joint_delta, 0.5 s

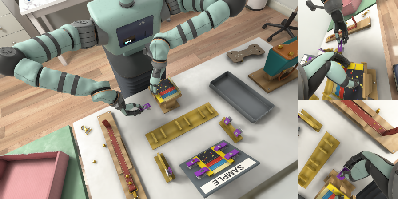R joints 120 83 -120 130 110 -34 164, 450 -142 97, 18 90 -39, 1 -40 -92, 6, tips 13 32 103, 19 50 104, 4 51 104. L joints 117 42 -92 127 91 -70 92, 378 -26 100, -14 15 -98, -69 69 20, 48, tips 13 -9 105, 18 -70 105, 4 -69 105. Torso joints 157. Base. Camera 833 -218 735, -53 17 -83, 44 89 -10

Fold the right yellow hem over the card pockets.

R154576687575678724079494t503519492i498488495m500494497 L497501498500497501499499t500500500i500501500m499500500 B500500500
